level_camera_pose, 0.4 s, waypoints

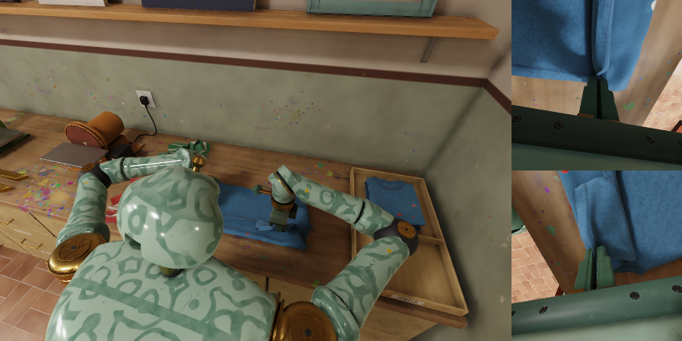R 70 661 439, -1 100 0, 29 0 96, 4. L -233 704 545, -4 98 -17, -29 -17 -94, 2. Base. Camera 738, -1 68 73, 100 1 0
R518665360499600500529500596004 L442676386496598483471483406002 B500500500

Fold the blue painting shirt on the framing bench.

R518660358499600500529500596005 L441673384495599484471484406000
